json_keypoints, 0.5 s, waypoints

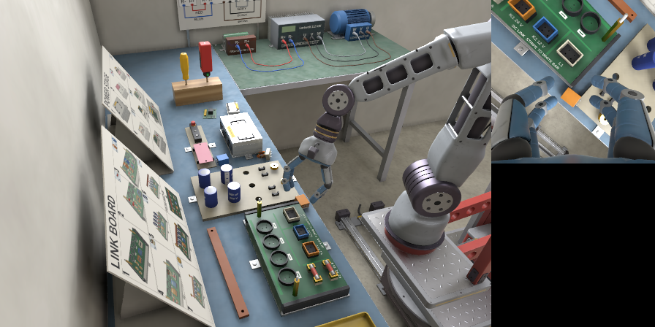R 685 -55 57, 39 21 -90, 70 -71 14, 55, tips 18 -35 147, 18 35 146, -18 35 147, -18 -35 147. Base. Camera 1037 591 715, -23 -75 -62, -96 29 0
{"arm": {"points": [638.9, -80.3, 165.0, 659.3, -28.8, 52.2, 711.2, -81.5, 62.2], "thumb": [18.4, -35.4, 146.7], "index": [18.4, 35.2, 146.5], "middle": [-18.4, 35.1, 147.0], "ring": [-18.4, -35.1, 146.9]}, "base": [0.0, 0.0, 0.000]}

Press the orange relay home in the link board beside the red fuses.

{"arm": {"points": [639.9, -78.7, 127.0, 659.4, -28.2, 13.8, 711.1, -79.7, 23.7], "thumb": [18.4, -35.3, 146.8], "index": [18.4, 35.0, 147.2], "middle": [-18.4, 34.5, 147.0], "ring": [-18.4, -34.7, 146.9]}}
